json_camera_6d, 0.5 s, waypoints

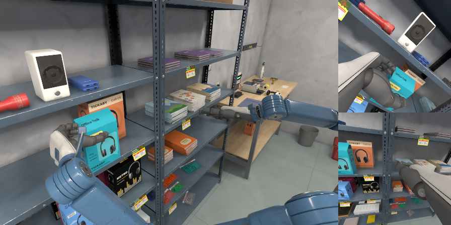R 211 98 958, -55 79 29, -41 -55 72, 41, tips 79 147 105, 38 202 141, 6 218 145, -25 205 138, -56 172 124. L -287 69 736, 24 -20 95, 96 18 -21, 101, tips 21 -7 177, 30 -129 178, 6 -129 178, -18 -131 173, -40 -133 153. Camera 1776, 1 -91 -42
{"right": {"position": [0.211, 0.098, 0.958], "rotation": [-0.728, -0.279, -0.627, -0.412, -0.552, 0.725], "gripper": 0.041, "thumb": [0.079, 0.147, 0.105], "index": [0.038, 0.202, 0.141], "middle": [0.006, 0.218, 0.145], "ring": [-0.025, 0.205, 0.138], "little": [-0.056, 0.172, 0.124]}, "left": {"position": [-0.287, 0.069, 0.736], "rotation": [0.127, -0.964, -0.234, 0.962, 0.177, -0.207], "gripper": 0.101, "thumb": [0.021, -0.007, 0.177], "index": [0.030, -0.129, 0.178], "middle": [0.006, -0.129, 0.178], "ring": [-0.018, -0.131, 0.173], "little": [-0.040, -0.133, 0.153]}}

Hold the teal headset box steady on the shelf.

{"right": {"position": [0.069, 0.123, 0.956], "rotation": [-0.504, 0.087, -0.859, -0.785, -0.460, 0.414], "gripper": 0.041, "thumb": [0.079, 0.147, 0.105], "index": [0.038, 0.205, 0.135], "middle": [0.006, 0.218, 0.145], "ring": [-0.025, 0.206, 0.139], "little": [-0.057, 0.176, 0.119]}, "left": {"position": [-0.377, 0.122, 0.786], "rotation": [0.099, -0.945, -0.313, 0.846, 0.246, -0.473], "gripper": 0.105, "thumb": [0.021, -0.003, 0.177], "index": [0.030, -0.130, 0.178], "middle": [0.006, -0.130, 0.178], "ring": [-0.018, -0.131, 0.173], "little": [-0.040, -0.133, 0.153]}}
